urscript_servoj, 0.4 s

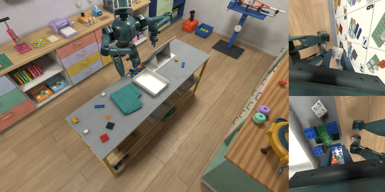R joints 99 32 -112 118 -92 71 -18, 368 -95 862, 0 1 -100, -98 -21 -1, 30. L joints 113 64 -102 139 103 -88 157, 296 216 973, 0 0 -100, 99 -12 0, 30. Torso joints 356. Base. Camera 1559 -799 2114, -49 35 -80, 57 82 1
servoj([1.7217, 0.5617, -1.9461, 2.0591, -1.5972, 1.2418, -0.3077]) # right
rq_move(185) # right
servoj([1.9684, 1.1138, -1.7867, 2.4224, 1.7947, -1.5354, 2.7393]) # left
rq_move(184) # left
set_torso([0.356])
set_base([0.000, 0.000, 0.0000])

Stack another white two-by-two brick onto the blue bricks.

servoj([1.7042, 0.5579, -1.9572, 2.0542, -1.6198, 1.2292, -0.3025]) # right
rq_move(205) # right
rq_move(204) # left
